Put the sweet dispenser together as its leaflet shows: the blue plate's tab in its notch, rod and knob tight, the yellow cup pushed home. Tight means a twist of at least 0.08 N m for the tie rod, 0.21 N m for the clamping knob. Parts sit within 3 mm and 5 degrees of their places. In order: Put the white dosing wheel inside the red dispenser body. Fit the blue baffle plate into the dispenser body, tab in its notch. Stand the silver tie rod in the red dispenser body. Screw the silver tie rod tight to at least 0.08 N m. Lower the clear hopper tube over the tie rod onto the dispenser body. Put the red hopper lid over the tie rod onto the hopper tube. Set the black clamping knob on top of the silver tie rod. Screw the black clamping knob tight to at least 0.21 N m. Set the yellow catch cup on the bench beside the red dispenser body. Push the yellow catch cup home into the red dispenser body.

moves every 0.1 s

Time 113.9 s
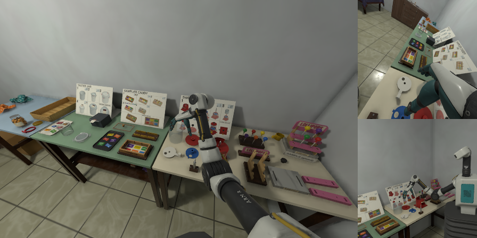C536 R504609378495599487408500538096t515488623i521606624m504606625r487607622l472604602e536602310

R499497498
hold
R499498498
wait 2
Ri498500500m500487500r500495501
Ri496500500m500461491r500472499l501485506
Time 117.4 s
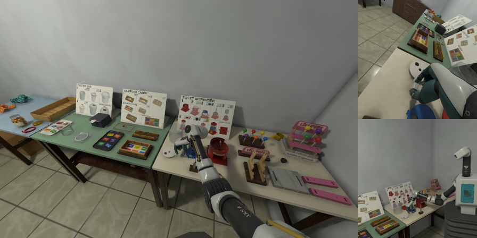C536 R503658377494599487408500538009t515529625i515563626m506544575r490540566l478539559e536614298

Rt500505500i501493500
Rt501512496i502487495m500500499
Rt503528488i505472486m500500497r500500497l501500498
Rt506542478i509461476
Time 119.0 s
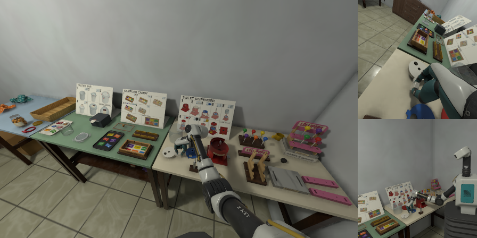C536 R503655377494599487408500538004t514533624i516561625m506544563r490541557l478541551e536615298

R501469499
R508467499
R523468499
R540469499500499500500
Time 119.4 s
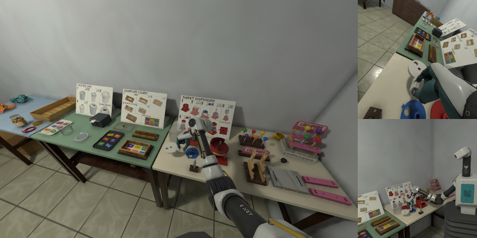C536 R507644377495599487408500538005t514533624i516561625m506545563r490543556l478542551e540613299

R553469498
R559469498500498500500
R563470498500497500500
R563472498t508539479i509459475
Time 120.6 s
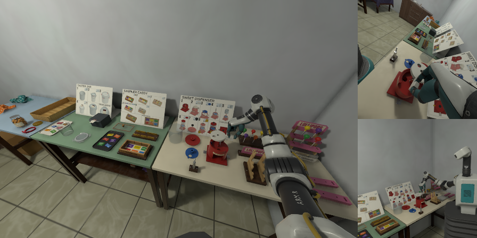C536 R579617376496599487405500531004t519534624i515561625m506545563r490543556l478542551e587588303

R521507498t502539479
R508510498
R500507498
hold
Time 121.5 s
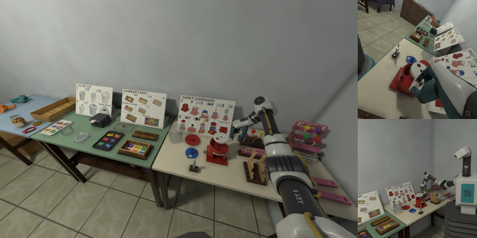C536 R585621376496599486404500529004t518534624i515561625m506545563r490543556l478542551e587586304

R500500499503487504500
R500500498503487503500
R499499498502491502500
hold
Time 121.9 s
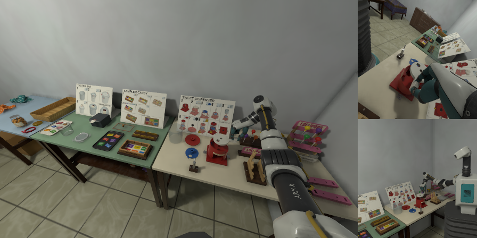C536 R585622376494599489401495513004t517534624i516562626m506545563r490543556l478542551e583583309

hold
hold
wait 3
R499497497
Rt501538480i509457474
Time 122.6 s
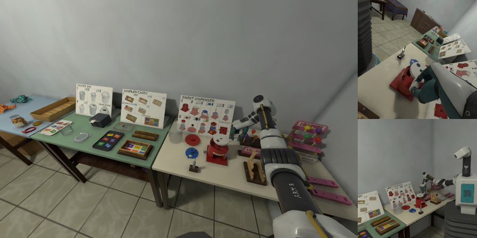C536 R585622376494599489401495512004t517534624i516562626m506545563r490543556l478542551e583582309

hold
hold
R498502497500502500500
R498506497500503500500
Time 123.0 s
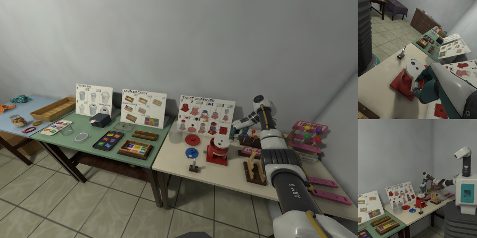C536 R585622376494599489401495513004t510535623i516562626m506545563r490543556l478542551e583583308

R499508497t510536481i509456473
R499508498
R499508498t515536482
R498508498
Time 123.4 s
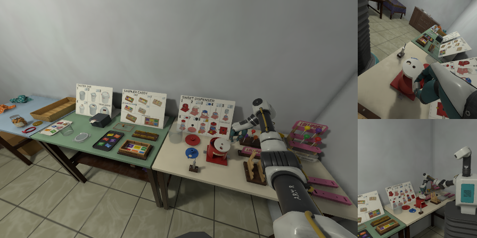C536 R585626376493599489401495515003t507535622i516561625m506545563r490543556l478542551e583585308

hold
R498501498t516538480i508458474
hold
Rt517539479i508459475
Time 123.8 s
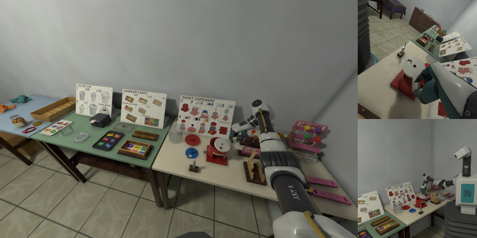C536 R585627376493599489401495515004t507534623i517560625m506545563r490543556l478542551e583585308

R499499498
hold
Rt517539479
R499495498
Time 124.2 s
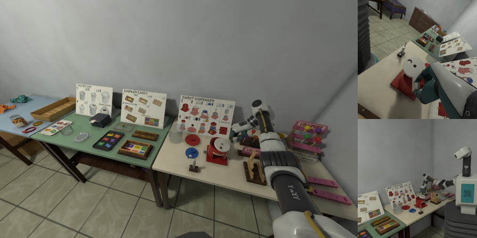C536 R585628376493599489401495515004t508534623i517560625m506545563r490543556l478542551e583585308

R499489498t518540478i508460475
R499484498
R499482498
R499485498
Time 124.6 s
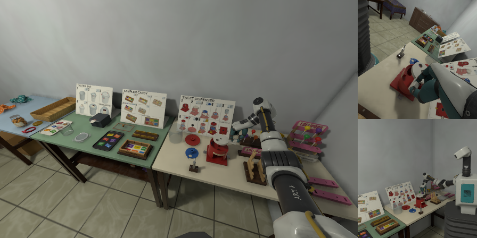C536 R585624376493599489401495515005t520533624i516561625m506545563r490543556l478542551e584584308

Rt501538480i510460476
Rt493534482i510459475
hold
Rt488531484i510458474
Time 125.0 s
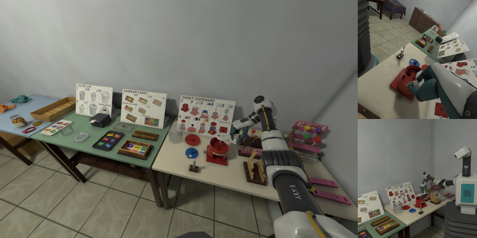C536 R585622376493599489401495515000t532538622i515561625m506545563r490543556l478542551e584583308

R499497497501500499500t487531484
R499497497505497495500
R498497496510493491500t486532484i510457473
R497498496512491490500
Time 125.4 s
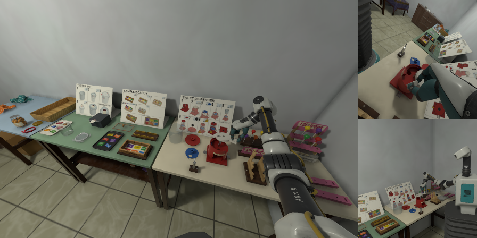C536 R585621376500600495401501511000t530538622i515561625m506545563r490543556l478542551e586587305

R497497496510492491500t485532483
R498498497507495494500
R499498498i510454471
hold
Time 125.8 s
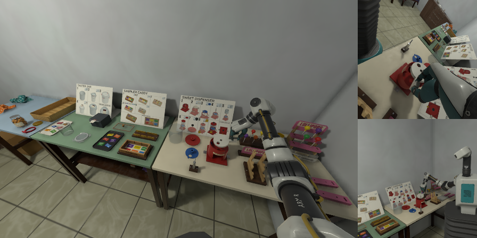C536 R585621376509599505400509504003t516536623i515564626m506545563r490543556l478542551e589590301

Rt500533483
hold
R500498497497502503500
R501498498493505507500
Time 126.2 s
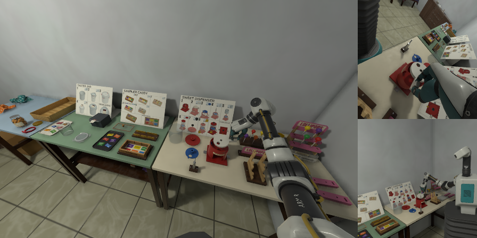C536 R585621376508600504400508505003t516536623i515564626m506545563r490543556l478542551e589590301

R502498498490508511500
R502497498489508512500
R502497498492506509500
hold
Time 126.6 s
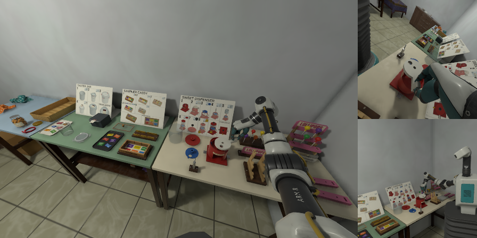C536 R586621375493599491401495514002t507537622i516563626m506545563r490543556l478542551e586585306

R499498498499501501500t512532484
Rt516531485
hold
Rt519529487i507459476
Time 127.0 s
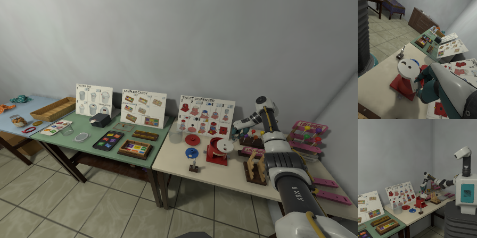C536 R586622375492599490401494515001t503538621i517562625m506545563r490543556l478542551e586584306

R499496498t519524491i506463481
R499494498t518521493i505467484
R499493498t515521492i504470486
R499493498t508524491i504474488
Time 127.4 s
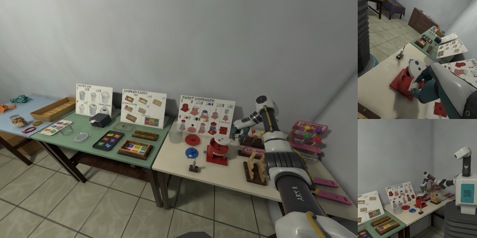C536 R586620375492599490401494515006t518531625i516559625m506545563r490543556l478542551e586584306

R498493498t501523492i504476490
R499494498t497521493
R499495498t497520493i503477490
hold
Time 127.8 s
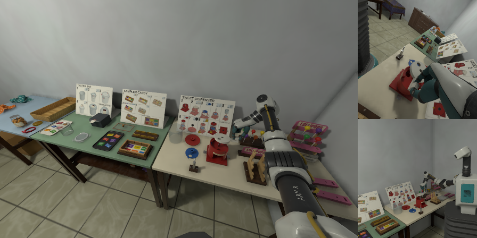C536 R586619375493599490401494515006t518531625i516560625m506545563r490543556l478542551e586583306

Rt500519494
Rt505518494
Rt510518494i495477489
Rt511518494
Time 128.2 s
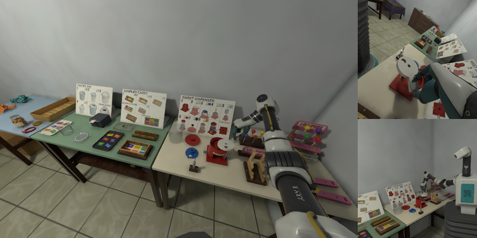C536 R586619375492599490401494515004t511532624i524559626m506545563r490543556l478542551e586583306

Rt511518494i496478489
Ri500479491
hold
Rt502520494
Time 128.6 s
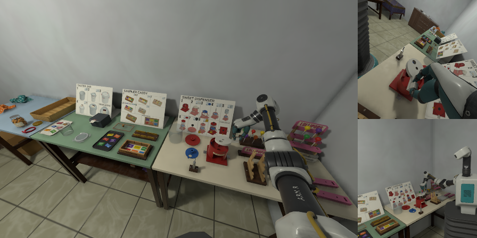C536 R586619375492599490401494515007t519530625i522559626m506545563r490543556l478542551e586583306

hold
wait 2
Rt503521493
hold
hold
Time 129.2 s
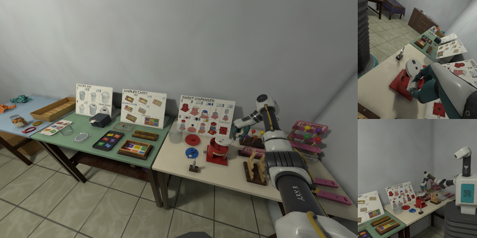C536 R586619375492599490401494515007t519530625i522559626m506545563r490543556l478542551e586583306

R499499498503502499500
R498499498506504498500
R498500498508505498500
R498500499509506498500
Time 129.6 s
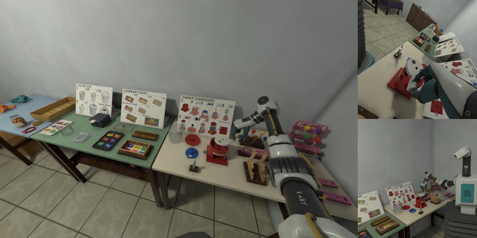C536 R586619376495600497402495519007t519530625i522559626m506545563r490543556l478542551e591587301

R497500499510507498500
R497500499510507497500
R497500499509506498500
R498500500507504499500t504521493
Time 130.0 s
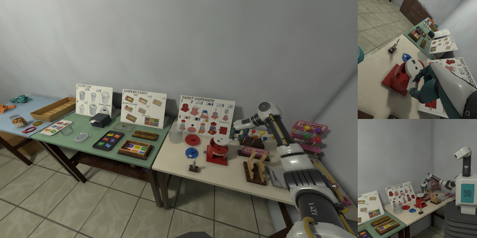C536 R585620377499600510404496527007t519530625i522559626m506545563r490543556l478542551e599589292

R498499500504503499500
R498499499502501500500
R499498499
hold
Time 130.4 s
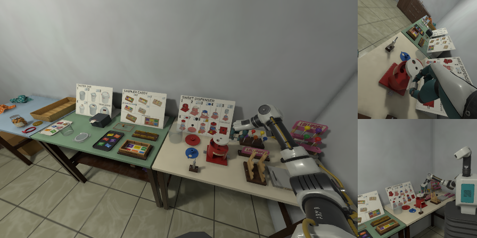C536 R585621377499599514405495529007t519530625i522559626m506545563r490543556l478542551e601589289

hold
hold
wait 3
R500503498501502499500
R499507497501504499500
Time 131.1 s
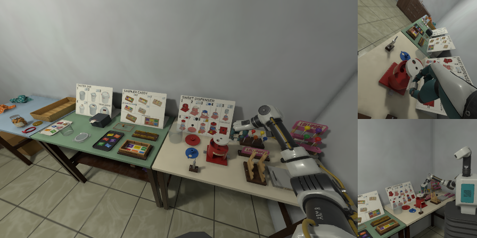C536 R585621377500599514405495530007t519530625i522559626m506545563r490543556l478542551e601589289

R499510497
R499509498501501500500
R499509498
R499508499
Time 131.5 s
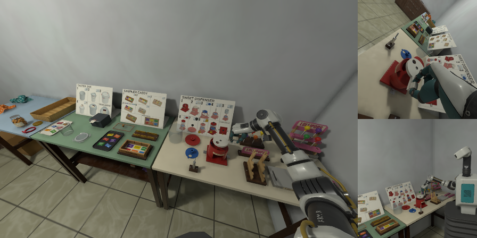C536 R585626377501599515405496532007t519530625i522559626m506545563r490543556l478542551e602590286

R499504499
Rt504522492
hold
Rt504521493
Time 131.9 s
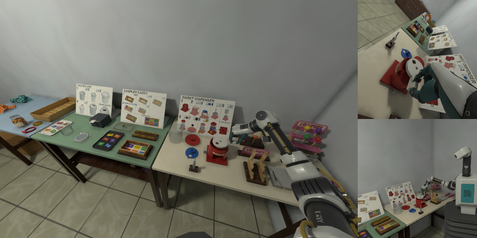C536 R585628377501599515405496532006t520531625i523560626m506545563r490543556l478542551e602591286

hold
R499501498
R500506498501500501500
R500510498
